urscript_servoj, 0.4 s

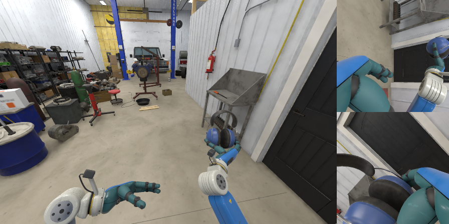R joints 6 12 -20 127 -60 -72 141, 568 -251 1177, 100 0 0, 0 -100 0, 96, tips 14 -23 117, 21 114 116, 3 113 121. L joints -10 10 5 142 79 -87 83, 342 57 1150, -23 -97 12, -72 25 64, 96, tips 15 12 123, 21 -106 124, 4 -106 125. Torso joints 725. Base. Head 0 27. Camera 146 0 1545, 89 0 -46, 0 -100 0
servoj([0.0998, 0.2120, -0.3459, 2.2199, -1.0402, -1.2644, 2.4600]) # right
rq_move(0) # right
set_thumb([0.014, -0.023, 0.117]) # right
set_index([0.021, 0.114, 0.116]) # right
set_middle([0.003, 0.113, 0.121]) # right
servoj([-0.1727, 0.1815, 0.0804, 2.4782, 1.3867, -1.5230, 1.4571]) # left
rq_move(0) # left
set_thumb([0.015, 0.012, 0.123]) # left
set_index([0.021, -0.106, 0.124]) # left
set_middle([0.004, -0.106, 0.125]) # left
set_torso([0.725])
set_base([0.000, 0.000, 0.0000])
set_head([0.0012, 0.4702])

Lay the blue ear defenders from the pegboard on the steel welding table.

servoj([0.0979, 0.2120, -0.3471, 2.2245, -1.0418, -1.2651, 2.4588]) # right
set_thumb([0.014, 0.002, 0.124]) # right
set_index([0.020, 0.101, 0.120]) # right
set_middle([0.004, 0.094, 0.123]) # right
servoj([-0.1763, 0.1813, 0.0812, 2.4820, 1.3877, -1.5230, 1.4563]) # left
set_base([0.037, 0.001, -0.0013])
